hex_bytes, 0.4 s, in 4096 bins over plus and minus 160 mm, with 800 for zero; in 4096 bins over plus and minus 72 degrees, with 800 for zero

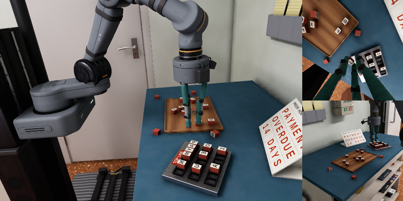R 97 333 592, 0 100 1, 98 0 -18, 26. Base. Camera 424, -4 39 92, 100 9 0

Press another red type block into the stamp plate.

53D7AB7E97F680BC3EFFF800800800
